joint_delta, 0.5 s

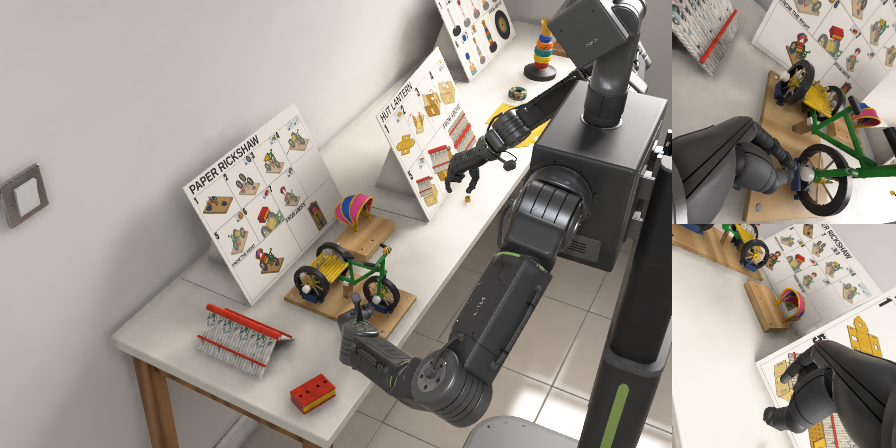R joints 34 85 -73 129 25 -32 44, 385 -292 864, 9 -8 -99, 87 49 4, 20, tips 12 17 105, 12 62 105, 5 37 62, -8 34 55, -18 33 50. L joints 6 60 -45 102 119 -24 27, 401 161 834, -13 -97 -22, -84 -1 54, 0, tips 9 -37 103, 17 -42 105, 5 -37 57, -8 -35 51, -18 -33 46. Torso joints 761. Base. Camera -133 1268 1984, 39 -70 -60, -88 -48 0

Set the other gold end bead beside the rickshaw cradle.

R437525473458225509551499t500500500i500499500m499500499l500500500 L500500500500500500500501t502498500i500502499m500500501r500500500l501500501 B500500500
